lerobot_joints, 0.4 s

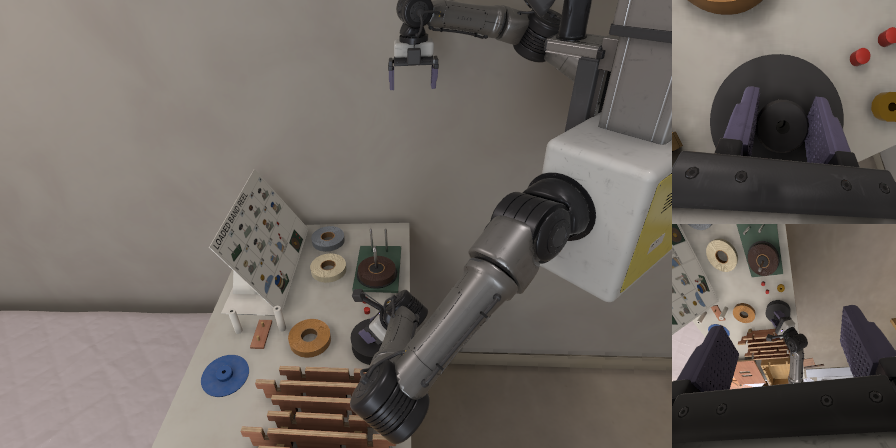R joints 114 7 -85 66 -68 103 -75, 546 29 574, -1 7 -100, -66 -75 -5, 94. L joints -9 64 -38 126 -2 -63 -96, 347 371 59, 60 19 -78, 29 -96 0, 43. Torso joints 453. Base. Camera -307 816 987, 70 -41 -59, -57 -81 -12
{"right_j1.pos": 114.2, "right_j2.pos": 6.7, "right_j3.pos": -85.4, "right_j4.pos": 66.4, "right_j5.pos": -68.3, "right_j6.pos": 102.6, "right_j7.pos": -75.0, "right_grip.pos": 100, "left_j1.pos": -9.1, "left_j2.pos": 64.3, "left_j3.pos": -37.7, "left_j4.pos": 126.1, "left_j5.pos": -1.6, "left_j6.pos": -63.5, "left_j7.pos": -96.1, "left_grip.pos": 45, "t1.pos": 453.4, "forward.pos": 0.0, "left.pos": 0.0, "turn_left.pos": 0.0}

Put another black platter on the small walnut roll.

{"right_j1.pos": 114.2, "right_j2.pos": 6.7, "right_j3.pos": -85.4, "right_j4.pos": 66.3, "right_j5.pos": -68.3, "right_j6.pos": 102.6, "right_j7.pos": -75.0, "right_grip.pos": 100, "left_j1.pos": 1.5, "left_j2.pos": 61.7, "left_j3.pos": -38.9, "left_j4.pos": 129.7, "left_j5.pos": 7.6, "left_j6.pos": -70.0, "left_j7.pos": -105.9, "left_grip.pos": 31, "t1.pos": 453.4, "forward.pos": -0.2, "left.pos": 0.0, "turn_left.pos": 0.0}
